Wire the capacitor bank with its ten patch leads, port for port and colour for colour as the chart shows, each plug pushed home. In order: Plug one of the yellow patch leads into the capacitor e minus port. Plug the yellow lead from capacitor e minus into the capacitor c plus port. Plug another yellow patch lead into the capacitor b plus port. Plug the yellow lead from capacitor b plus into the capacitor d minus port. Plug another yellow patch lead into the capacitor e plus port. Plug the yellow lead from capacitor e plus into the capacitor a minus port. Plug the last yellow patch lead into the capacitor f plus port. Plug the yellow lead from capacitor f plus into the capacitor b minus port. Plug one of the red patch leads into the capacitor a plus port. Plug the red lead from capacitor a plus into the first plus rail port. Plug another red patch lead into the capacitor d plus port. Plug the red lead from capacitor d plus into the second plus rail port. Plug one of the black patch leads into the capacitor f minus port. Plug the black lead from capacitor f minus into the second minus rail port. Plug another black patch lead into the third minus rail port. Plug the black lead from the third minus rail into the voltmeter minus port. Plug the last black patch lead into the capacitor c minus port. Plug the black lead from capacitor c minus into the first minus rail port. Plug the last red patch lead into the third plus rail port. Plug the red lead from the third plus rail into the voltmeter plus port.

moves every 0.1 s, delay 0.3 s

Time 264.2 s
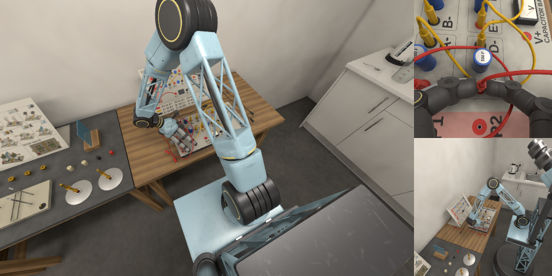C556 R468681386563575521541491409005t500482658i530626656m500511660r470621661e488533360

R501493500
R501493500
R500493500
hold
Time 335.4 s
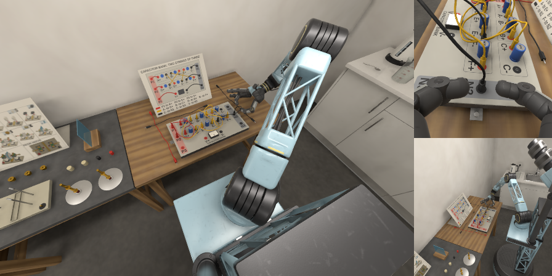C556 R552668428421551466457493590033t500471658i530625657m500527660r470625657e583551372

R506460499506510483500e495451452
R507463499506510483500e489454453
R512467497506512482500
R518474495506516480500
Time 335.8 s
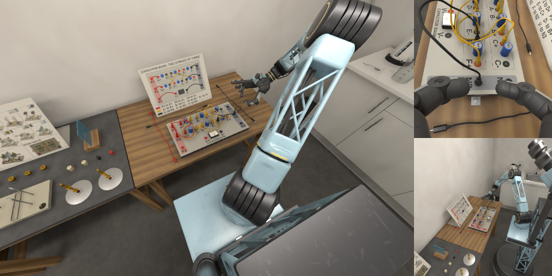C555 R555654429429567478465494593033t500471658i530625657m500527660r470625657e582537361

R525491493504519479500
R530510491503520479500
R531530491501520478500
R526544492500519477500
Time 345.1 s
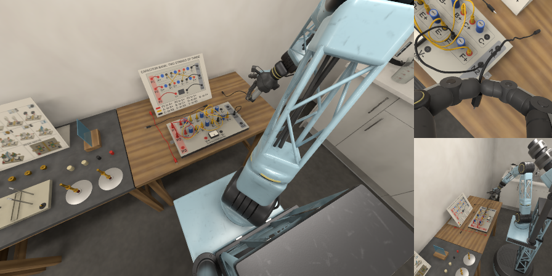C555 R556639417451583526534491594000t500485658i530624658m500506661r470626655e559503320

R495536498508497519500e537539544
R498535499507498517500e532541543
R500533499506499515500e531543539
R500529500504499512500e530540530
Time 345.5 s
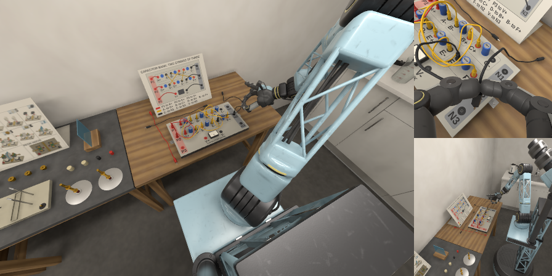C555 R551651415426559532532489594000t500485658i530624658m500506661r470626655e578515333

R501523500503499510500
R501513500502499506500
R500506499
hold
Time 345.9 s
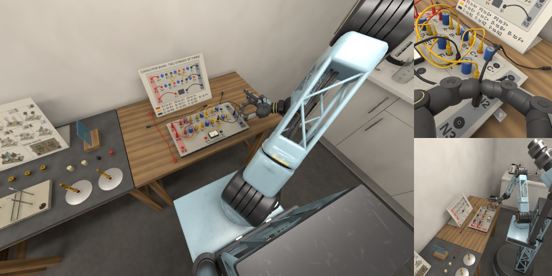C556 R550666415414537534532488594000t500485658i530624658m500506661r470626655e594535350

hold
hold
R503498494
R506498487
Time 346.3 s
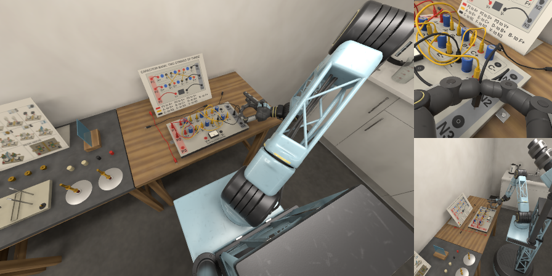C555 R551668415412533534532488594000t500485658i530624658m500506661r470626655e596537351

R508499482
R506501483
R503505490
R499508497
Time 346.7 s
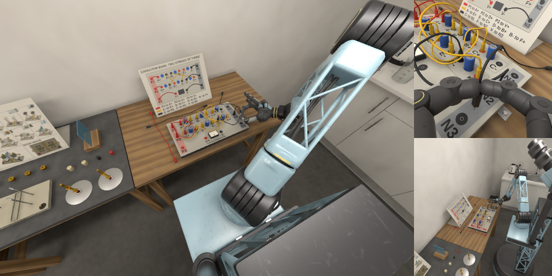C555 R552667412412534534532488594000t500485658i530624658m500506661r470626655e596536349

R497507501
hold
hold
hold
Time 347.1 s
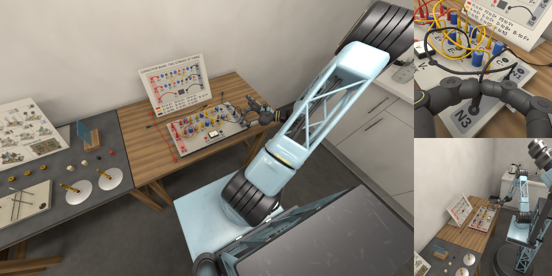C555 R553669408412533534532488594000t500485658i530624658m500506661r470626655e598537348

hold
R499502500
R498505500
R498507501
R498507501
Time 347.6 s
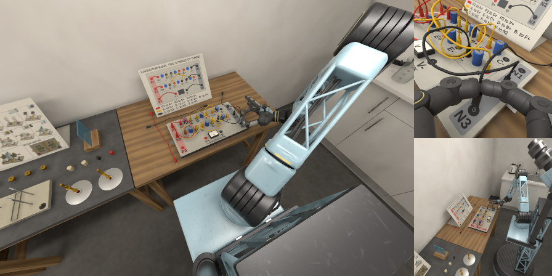C555 R553670408412534534532488594000t500485658i530624658m500506661r470626655e598537349

R498507501
R498507501
R501505500499501497500
R505503498498501494500
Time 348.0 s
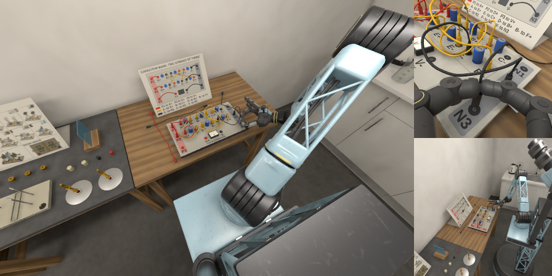C555 R552673408412533534532488594000t500485658i530624658m500506661r470626655e599539350

R506503497498501492500
R505504498497501491500
R504505498497501491500
R504506498498501492500
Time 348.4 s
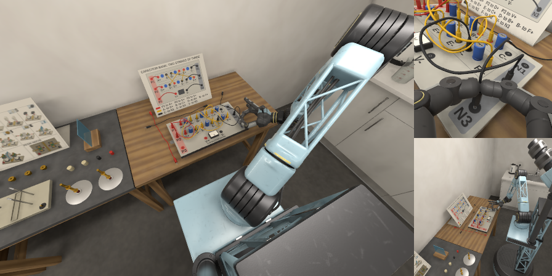C555 R552674408414538534532488594000t500484659i530624658m500506660r470626655e598538351

R504508498499501495500
R504511499
R502510501
R498506502
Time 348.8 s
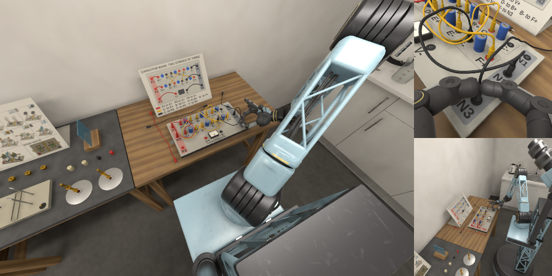C555 R554675407419548534532487594000t500484659i530624658m500506660r470626655e593533349

R498506500
R500506499
R501506501
R502506503
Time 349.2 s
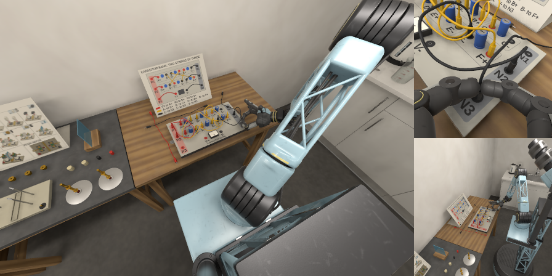C555 R554677407419549534532488594000t500484658i530624658m500507660r470626655e593534350

R501506502
R501506501
R500506500
hold
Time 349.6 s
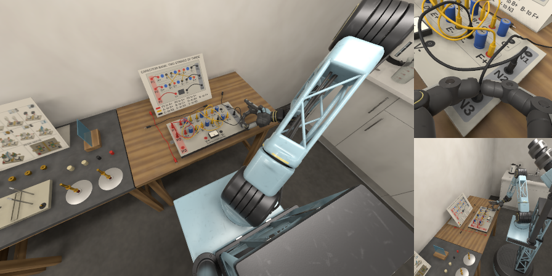C555 R554676407419549533532488594000t500484658i530624658m500507660r470626655e593534350

hold
R501504501t500501500i500502498m500507500r500498502
R502502501t500498500m500513500
R503500501t500493500m500518500
R504498501t500488501m500514500
R505495499t500488501m500507500
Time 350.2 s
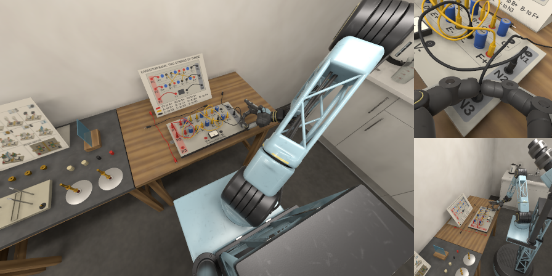C555 R554676407419549533532488594000t500484658i530624658m500507660r470626656e593533349

R507492497t500493499m500501500
R514488494499500499500t500499499
R520485492497500498500t500502499
R520482492492501495500t500502500
